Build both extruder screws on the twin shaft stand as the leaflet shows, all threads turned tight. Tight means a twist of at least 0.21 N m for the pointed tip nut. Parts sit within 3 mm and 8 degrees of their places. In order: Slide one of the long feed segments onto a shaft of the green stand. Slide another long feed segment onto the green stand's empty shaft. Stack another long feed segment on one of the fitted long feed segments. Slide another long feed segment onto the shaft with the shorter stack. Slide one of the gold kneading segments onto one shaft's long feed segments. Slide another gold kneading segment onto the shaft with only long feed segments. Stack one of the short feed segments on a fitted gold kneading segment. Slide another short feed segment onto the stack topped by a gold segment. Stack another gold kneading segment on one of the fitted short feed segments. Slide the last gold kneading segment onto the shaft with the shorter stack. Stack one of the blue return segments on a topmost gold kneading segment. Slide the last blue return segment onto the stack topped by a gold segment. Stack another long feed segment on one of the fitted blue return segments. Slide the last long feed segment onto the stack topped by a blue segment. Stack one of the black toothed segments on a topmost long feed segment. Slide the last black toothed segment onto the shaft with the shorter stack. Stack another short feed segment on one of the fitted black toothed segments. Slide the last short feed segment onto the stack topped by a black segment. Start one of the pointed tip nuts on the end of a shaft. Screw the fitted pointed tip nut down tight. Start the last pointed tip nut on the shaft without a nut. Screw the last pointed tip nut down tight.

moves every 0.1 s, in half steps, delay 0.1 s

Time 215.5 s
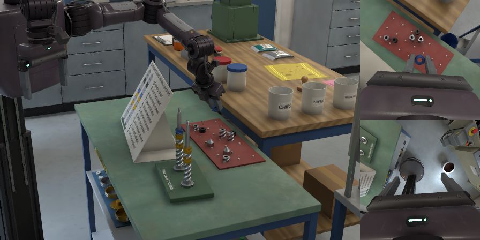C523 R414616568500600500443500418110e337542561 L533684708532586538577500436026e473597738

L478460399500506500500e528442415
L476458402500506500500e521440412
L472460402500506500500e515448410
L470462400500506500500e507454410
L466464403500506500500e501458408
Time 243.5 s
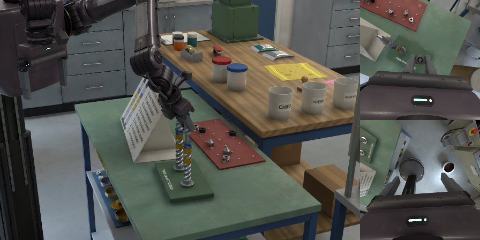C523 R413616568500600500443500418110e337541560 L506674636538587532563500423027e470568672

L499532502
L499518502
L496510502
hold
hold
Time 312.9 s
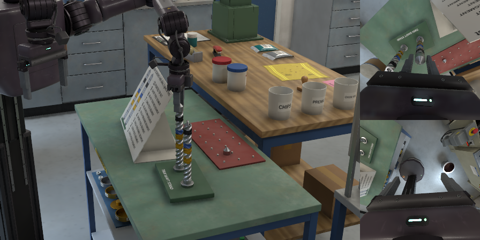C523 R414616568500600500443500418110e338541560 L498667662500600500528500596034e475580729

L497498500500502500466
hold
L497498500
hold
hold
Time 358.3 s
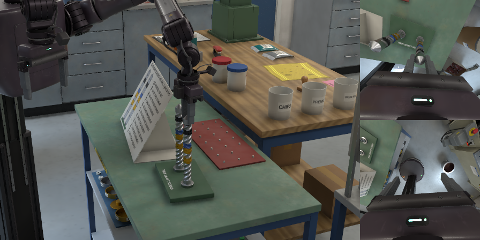C523 R414616568500600500443500418110e337542560 L505666635500600500537500407027e478570701

L493498503500604500500
L493498503500604500500e500500493
L493498503500604500500e502506494
L493498503500604500500
L492498504500606500500e502504494
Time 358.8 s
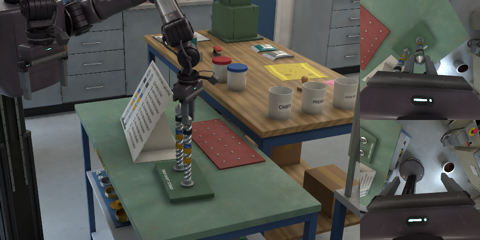C523 R414616568500600500443500418110e337542560 L505666635500600500442500418027e478570701

L494498505500606500500e502504494
L494498505502604501500e503506492
L494498505500604500500e501504491
L495498507500604500500e502504494
L495498507501606498500e501504491
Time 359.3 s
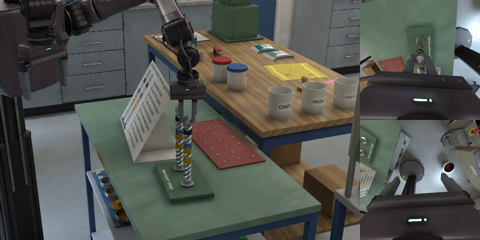C523 R414616568500600500443500418110e337541560 L505666635500600499400500504027e478570701

L497498505501604498500e501506491
L497498505501604498500
L497498505501604498500
L498498506501596498500
L499498504501560498500
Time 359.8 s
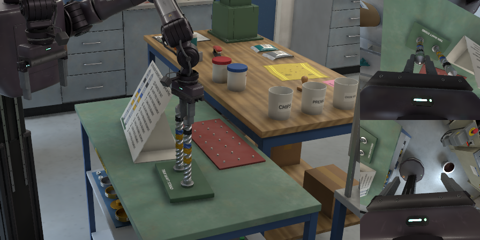C523 R413616568500600500443500418110e337542560 L504666635500600499450500586027e477569700

L499498504501522498500
hold
hold
L498500503500500500510
L498500503500500500507
hold
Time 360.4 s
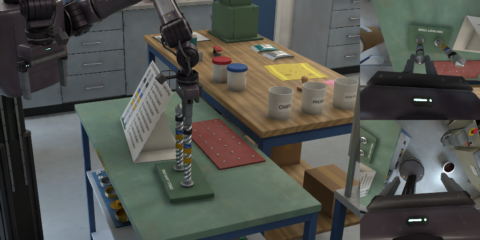C523 R413616568500600500443500418110e337542560 L504666635500600500475500597027e476568700

hold
L499498502500492500500
L499498502500456500500
L497498500500418500500
L497498500498400499500
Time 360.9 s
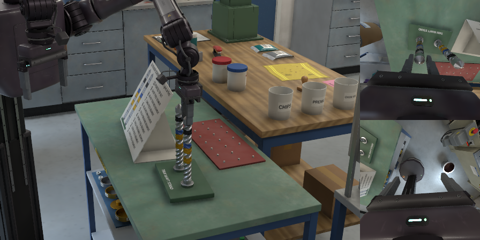C523 R413616568500600500443500418110e337542560 L505666635500600500461500592034e477569700

L499498502498396499500
L499498502500398500500
L499500502500398500500e506516495
L499500502500396500500
L497498500500396500500
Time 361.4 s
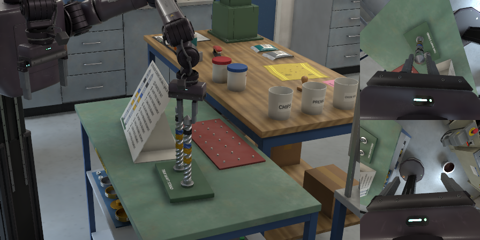C523 R414616568500600500443500418110e337542560 L505667635500600500402500521034e479574702

L499498502500398500500e505516496
L499498502500398500500e500500493
L498498503500398500500
L497498500500398500500e499498494
L499500502500396500500
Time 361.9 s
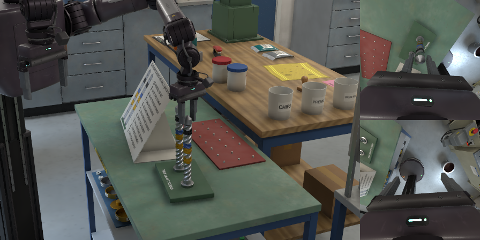C523 R414616568500600500443500418110e337541560 L505666635500600500428500430034e480577703

L497498500500396500500e500500493
L498498503500398500500e499496494
L498498503500398500500
L496500502500398500500e500500493
L497500500500396500500
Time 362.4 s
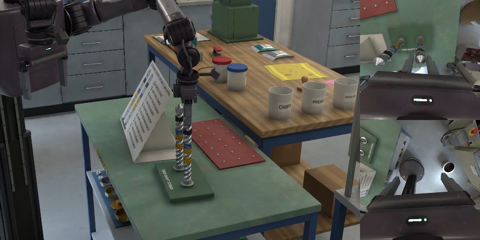C523 R413616568500600500443500418110e337541560 L505666635500600500518500402034e480577703

L497496500500398500500e499498494
L498498503500396500500e499496494
L497498500500396500500
L496500502500398500500e500502493
L498500503500398500500
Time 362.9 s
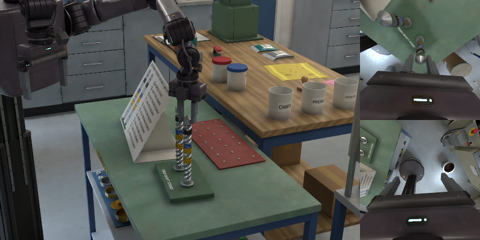C523 R413616568500600500443500418110e337541560 L505666635500600500592500461034e480577703

L497496500500398500500e500500493
L497498500499396502500e499494492
L497498500500396500500
L496500502500398500500e500500493
L497500500500406500500
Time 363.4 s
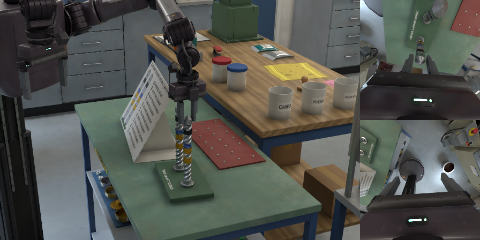C523 R413616568500600500443500418110e337542560 L505666635500600500583500555034e480577703

L497498500500440500500
hold
hold
L499498502
L499498502500500500466
hold
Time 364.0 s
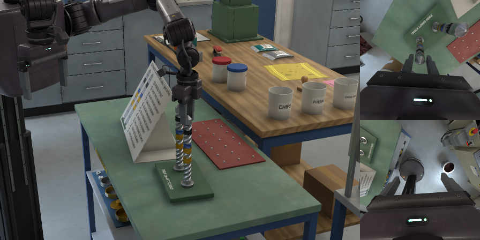C523 R413616568500600500443500418110e337542560 L505666635500600500551500586034e480578703

hold
hold
hold
hold
L499498502498508499500
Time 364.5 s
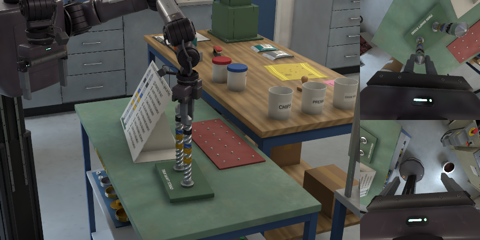C523 R413616568500600500443500418110e337542560 L505666635500600500550500586027e480578703

L499498502498546499500e497488490
L499498502500588500500
L499498502500606500500
L497498500500608500500e494480488
L497498500500608500500
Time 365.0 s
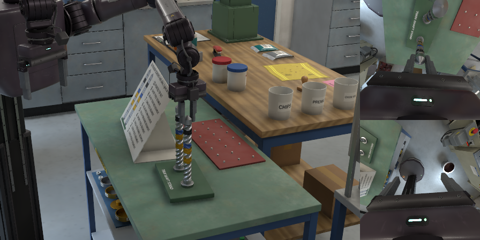C523 R413616568500600500443500418110e337542560 L505666635500600500593500538027e479575702

L497498500500610500500
L497498500500610500500e497496493
L496498502500610500500
L494498501500610500500e501502496
L494498501500610500500
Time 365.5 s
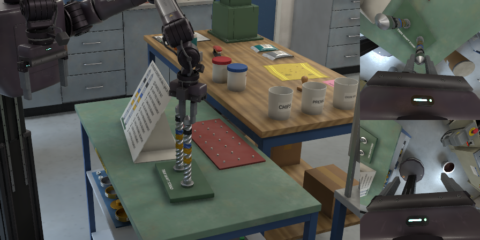C523 R414616568500600500443500418110e337542560 L505667635500600500579500439027e478571701

L494498501500610500500e502504494
L494498501500608500500
L493498503500608500500e502506497
L493498503500610500500
L493498503500610500500e501504496
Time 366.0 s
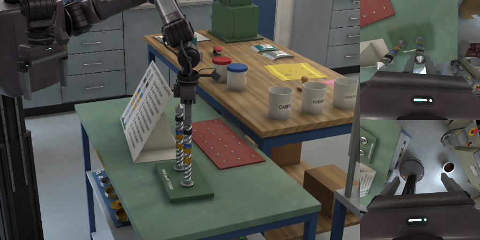C523 R414616568500600500443500418110e337541560 L505667635500600500488500401027e478571701

L493498503500608500500
L493498503500608500500e502506494
L493498503500610500500
L494498505500610500500e502504494
L494498505500610500500e502504494
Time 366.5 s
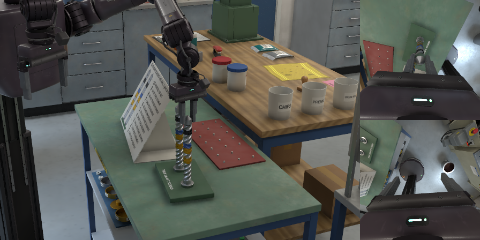C523 R414616568500600500443500418110e337542560 L505667635500600499408500461027e478570701

L494498505502608501500e503506492
L495498507502608501500e501502491
L497498505500608500500e502504494
L497500505501610498500
L497500505501610498500
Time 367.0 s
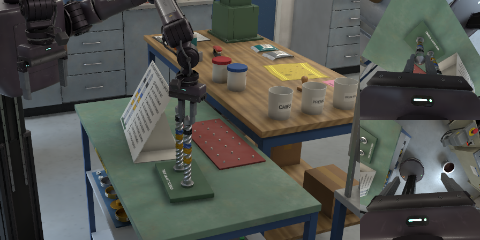C523 R413616568500600500443500418110e337541560 L505667635500600499419500559027e478571701

L497500505501602498500
L497498505501562498500
L498498503500522500500
hold
hold
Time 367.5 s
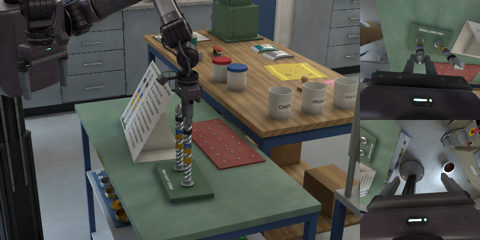C523 R413616568500600500443500418110e337542560 L504667635500600500467500594027e476568699

L498498503500500500510
L498498503500500500508
hold
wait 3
L499500502500492500500
L499500502500456500500
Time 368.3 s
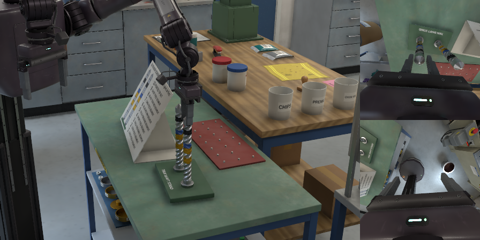C523 R413616568500600500443500418110e337541560 L504667635500600500467500594035e476568700

L499498502500416500500
L499498502500400500500
L497500500500398500500
L499498502500398500500
L499498502500396500500e506516499
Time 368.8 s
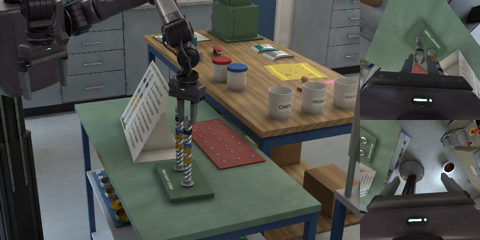C523 R414616568500600500443500418110e337541560 L505667635500600500413500549035e478572701

L497500500500396500500
L497498500500398500500
L499498502500398500500
L499498502500398500500e501502496
L498500503500396500500
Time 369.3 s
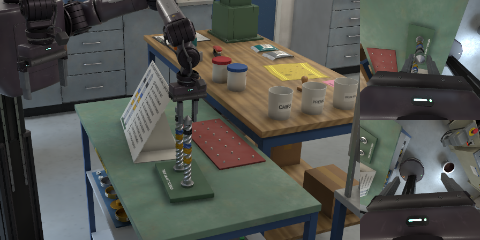C523 R413616568500600500443500418110e337541560 L505667635500600500411500455035e480577703

L497498500500398500500e499498494
L498500503500398500500e499496492
L499496502500398500500
L496498502500396500500e500500493
L498500503500396500500
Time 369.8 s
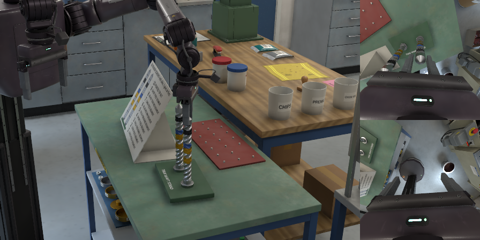C523 R413616568500600500443500418110e337542560 L505667635500600499488499401035e480577703

L497498500500398500500e500500493
L496500502500398500500e500498490
L497498500500396500500e500500493
L497498500500396500500e500500493
L498498503500398500500
